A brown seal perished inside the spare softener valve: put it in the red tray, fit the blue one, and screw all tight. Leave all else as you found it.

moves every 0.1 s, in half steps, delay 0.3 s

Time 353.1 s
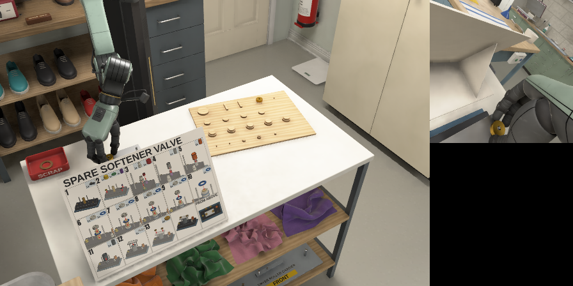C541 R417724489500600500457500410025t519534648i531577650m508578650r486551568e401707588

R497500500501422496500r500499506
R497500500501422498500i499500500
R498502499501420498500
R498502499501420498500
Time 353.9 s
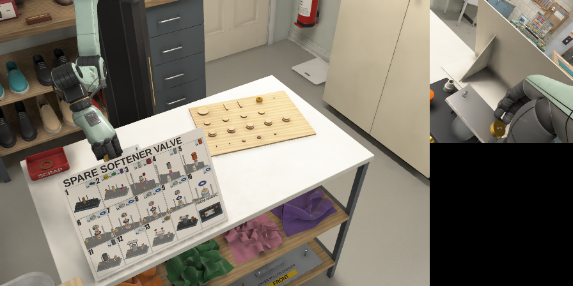C541 R417724489499600499571500430034t519530648i530583650m508583650r486548579e386707584

R500498500501432498500t500507500i500493500m500492500
R500498500501450498500t500510500i500490500m500494500
R500498500503474500500t500506500i500495500m500494500
R500500500502510501500t500499500m500498500
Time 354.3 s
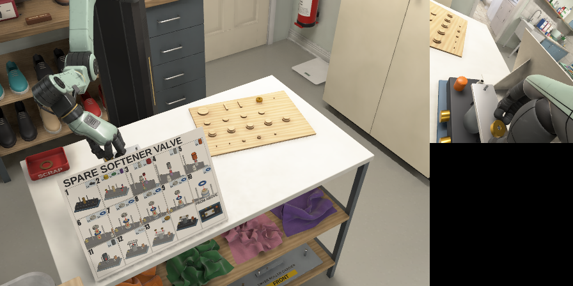C541 R417724488499600499598500482031t519531648i530581650m508581650r486548579e382697572

R500500500500548500500t500505498i500497498m500496498r500500499
R499500502500570500500t501512496i499494498m499494497r500500497
R499500502500578500500t502518495i499492497m499492496r500500496
R500500503500580500500
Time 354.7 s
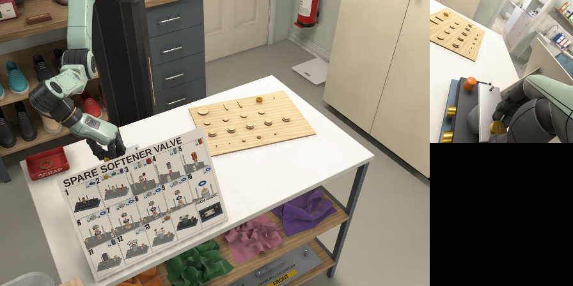C541 R417724488500600500599500489022t519535649i531576650m508576651r486548579e382691567

R502500501500580500500i499491498m500491497r500500497
R502500501499582502500r500500497
R502500501499580502500r500501497
R502500501499578502500r500501497
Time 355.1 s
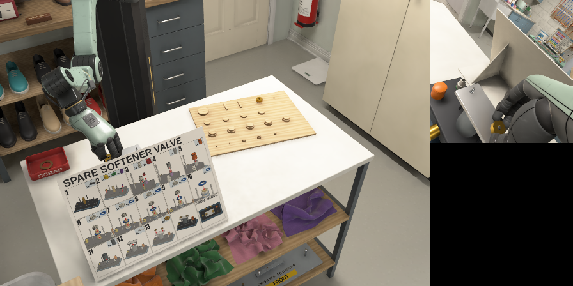C541 R417724489500600501576500435019t519537648i531575650m507575649r486548575e384704579

R502500501499578502500i498492497r500501497
R502500501500580503500
R502500501500580503500r500501497
R503500500500580503500
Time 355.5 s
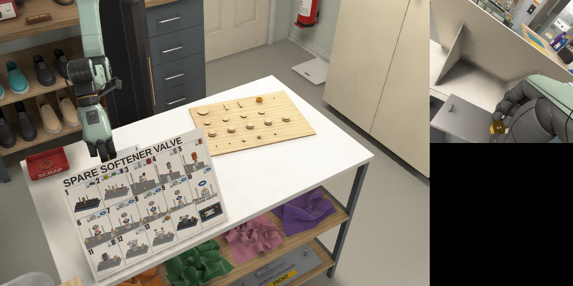C541 R417724489501600500524500403019t519537648i531574650m508575650r486549572e389710589

R503500500502580501500
R502500501502580501500m500492497r500502499
R503500500500582503500
R503500500502584504500t502515496m500493497
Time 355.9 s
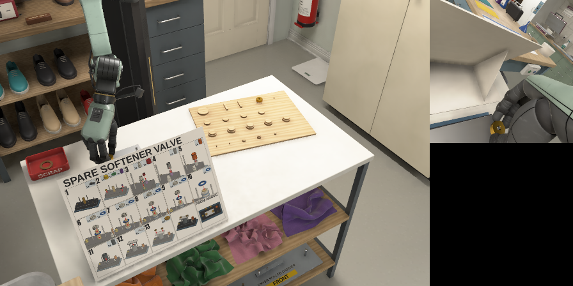C541 R417724489501600500463500407019t519537648i531574650m508575650r486550568e397709590

R503500500503564502500t501507498i499496499m500496499r500499500
R501500498502532501500t501500500i500501500m499500500
R500498500502490501500t500499500m500501500
R502500501502446501500
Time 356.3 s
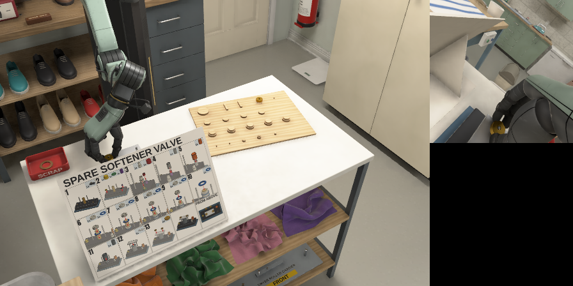C541 R417724489500600499416500446019t519537648i531574650m508575650r486552568e407701583

R500500503500422500500t500499500i500501500m500501500
R499500502501416498500i500502500m500501500
R499500502501416498500t500495500i500506500m500506500r500499502
R499502502500418500500t500495500i500506500m500508499r500498506
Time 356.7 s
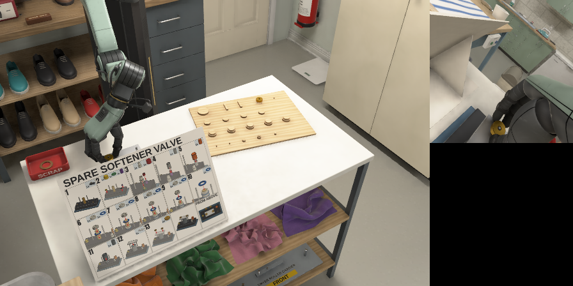C541 R417724489500600500428500431022t519535648i531576650m508576650r486551568e407702583

R498502499498420499500m500505499r500498507
R498500499500420497500i500501500m500502500r500499507
R497500500501420498500r500500506
R497502500501420498500
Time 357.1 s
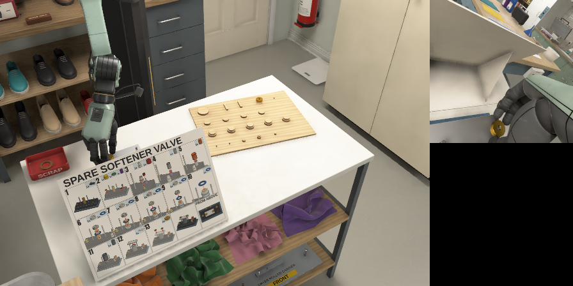C541 R417724489499600500484500401033t519530648i531582650m508583650r486549571e397710590

R498502499501420498500m500499500r500500503
R498502499501420498500
R497500500501420498500
R497500500502420497500
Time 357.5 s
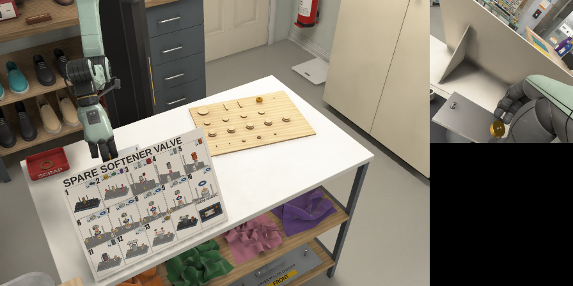C541 R417724489499600500544500410034t519529648i531582650m508583650r486549578e389710588

R498500499502418497500
R498500499503420500500t501502500i500497500m500497500
R500498500503428500500t501506500i500494500m500494500
R500498500501444498500t500509500i500491500m500491500
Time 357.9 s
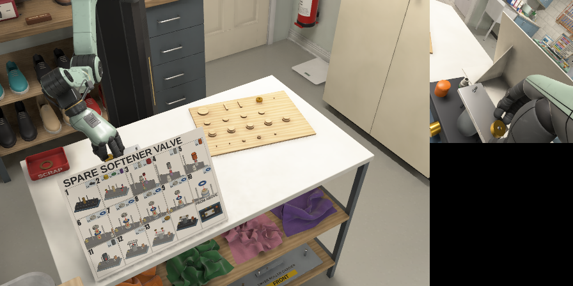C541 R417724489500600499588500452034t519529648i531582650m508583650r486548579e383703579

R500498500501468498500t500509500i500495500m500495500
R499498502503486500500t500499500i500495500m500495500
Rt500503499i499498499m500498499
R500500500500500500500t501510497i499495498m500495497r500500497
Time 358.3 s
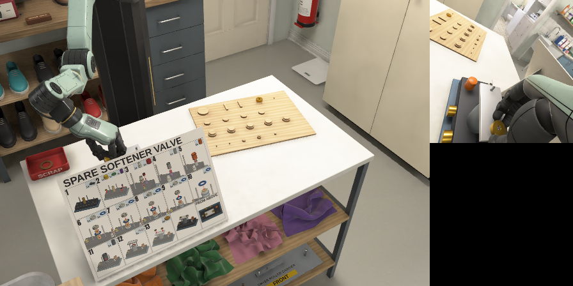C541 R417724488500600499600500499022t520535649i531576650m508576650r486548579e382691567

Rt502517495i498493497m500492496r500500496
hold
Rt502516495i499492498m500492497r500500497
Rr500500497
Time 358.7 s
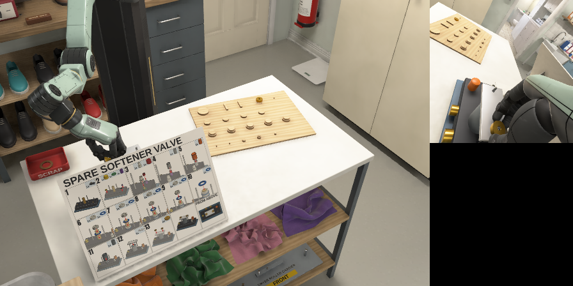C541 R417724488500600500600500503020t520536648i531574650m508575650r486549578e382689565

Rr500500497
R500496500t501515496r500501497
Rr500501497
hold
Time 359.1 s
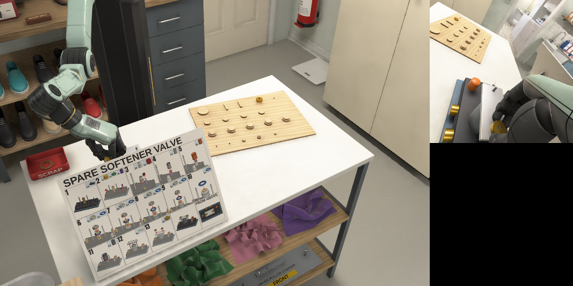C541 R417724488500600500600500503019t520537648i531574650m508575649r486549574e382689565

Rr500501497
R500498500500502500500
R499498502500526500500
R499498502499556502500r500501498
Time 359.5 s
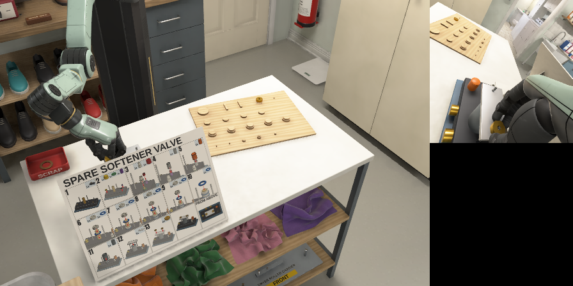C541 R417724488500600500600500503019t520537648i531574650m508575650r486550571e382689565

R499498502499570502500
R500498503500576500500
R502498501500580500500
R502498501500580500500
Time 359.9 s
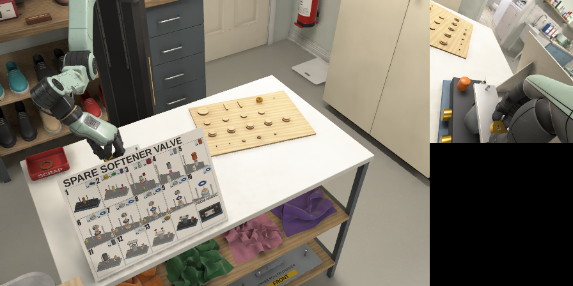C541 R417724488500600500597500475019t520537648i532574650m508575650r486551568e382695570

R500498503499580502500
R502498501499580502500
R502498501499578502500
R502498501499576502500t502514496i498493498
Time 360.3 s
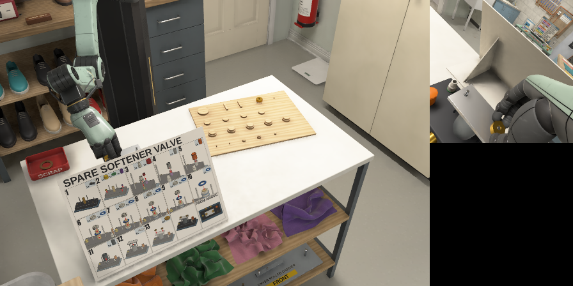C541 R417724489500600501564500423019t519537648i531574650m508575650r486551567e385706582

R500498500499556502500t501506499i499497499m500496499
R500498500500528503500t500499500i501500500m500501500
R500498500502510501500i500501500
Ri500501500
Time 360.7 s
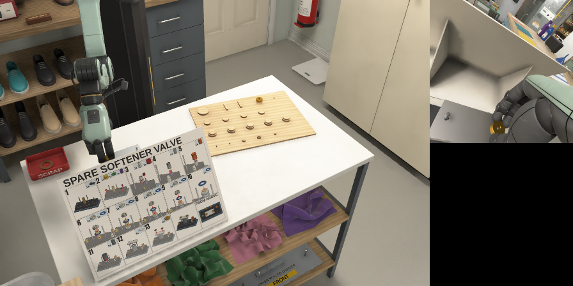C541 R417724489501600500512500401019t519537648i531574650m508575650r486551567e391711590

Rt500500499m500501500
Rt500499500i500502500m500502500
Rt500494500i500507500m500507500r500499502
Ri499508500m500506500r500499506
R500502500t500496500i499505500m500504500r500499506
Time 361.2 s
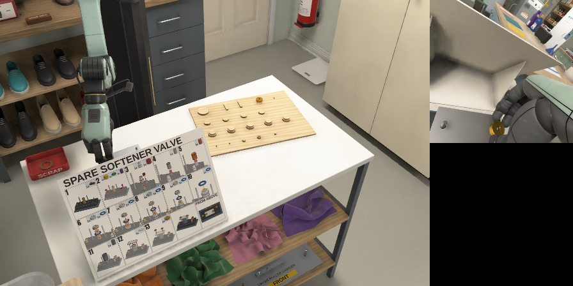C541 R417724489501600500504500400023t519534648i532576650m508577650r486551567e393711590

Rr500499507
Rr500499506
Rr500499506
R499502502
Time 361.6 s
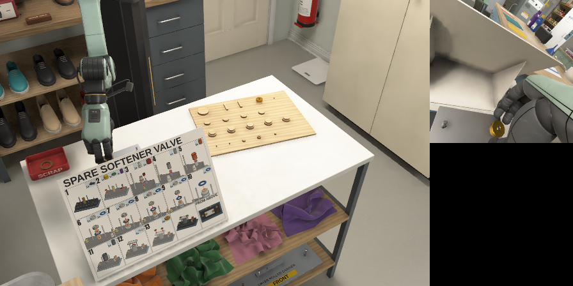C541 R417724489500600500504500400035t519529648i531583650m508583650r486550572e393711590

hold
R500494500
R500474500
R508460506500498500500i500501500m500501500
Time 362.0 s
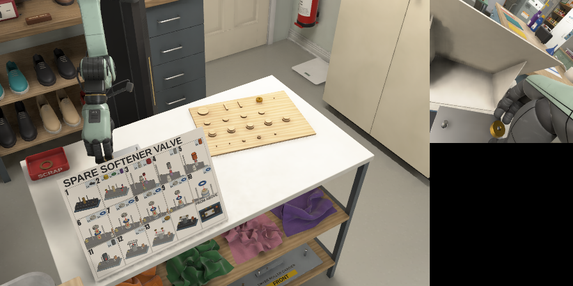C541 R417724489500600500504500400035t519529648i531583650m508583650r486549579e393711590

R530460527500486500500
R551470548500476500500
R565488562500472500500
R573502572502468501500
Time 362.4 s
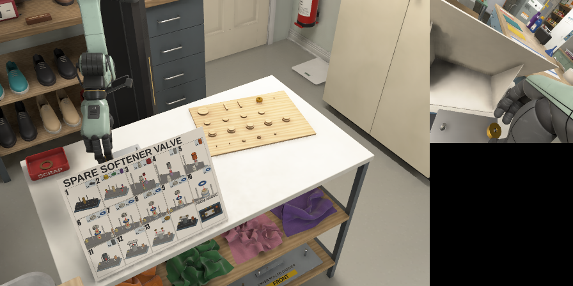C541 R417719489500600500505500400035t519529648i531583650m508583650r486549579e393710589

R577510574502468501500
R576514571501468498500
R576516571501468498500
R575518573503468500500
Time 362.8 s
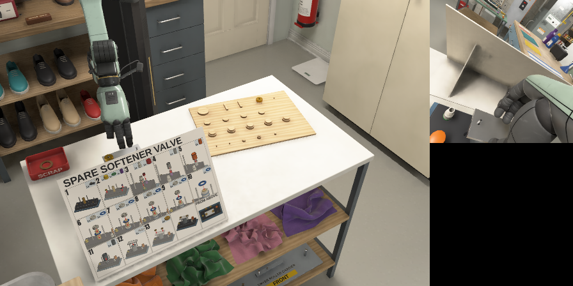C541 R431716502500600500525500403036t519529648i531584650m508584650r486549579e397712594

R575520573503468500500
R575522570501468498500
R575522570501468498500
R573524572501468498500
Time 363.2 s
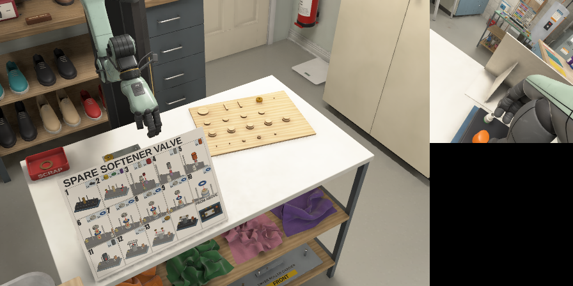C541 R448719518500600500548500412036t519529648i531584650m508584650r486549579e400716602

R573524572501468498500
R573524572501468498500
R575522570501468498500
R576522571501468498500
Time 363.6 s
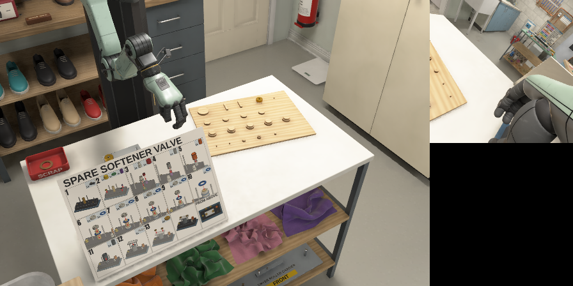C541 R465724534500600500568500427036t519529648i531584650m508584650r486549579e403719610

R575522570501468498500
R573524572501468498500
R573522572501468498500
R575522570501468498500
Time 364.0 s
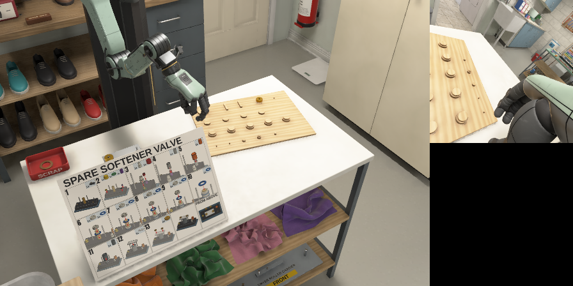C541 R482729550500600500584500446036t519529648i531584650m508584650r486549579e406720615

R573522569501470498500
R575522570501470498500
R575520570500468497500
R575522570500468497500
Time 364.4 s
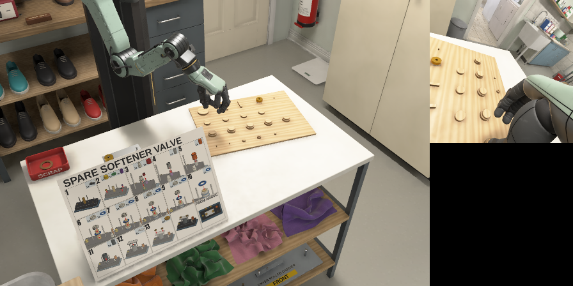C541 R498734566499600500595501469036t519529648i531584650m508584650r486549579e411719619

R575522570501468498500
R575522570501468498500
R575520570501468498500
R573520569501470498500
